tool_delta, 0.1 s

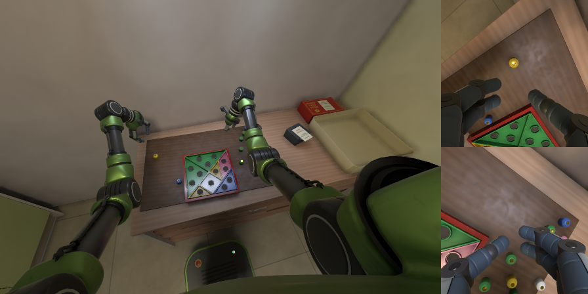R 59 687 660, -4 95 31, 64 -21 74, 12, tips 0 -15 145, 12 14 147, -12 14 146. L -411 647 552, 0 100 0, 44 0 90, 33, tips 0 26 145, 12 -24 146, -12 -24 146. Base. Camera 868, 0 80 60, 100 0 0

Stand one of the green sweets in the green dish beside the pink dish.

R468516484511483538501t500500500i500500500m500500500 L500500500500500500501t500500500i500500500m500500500 B500500500
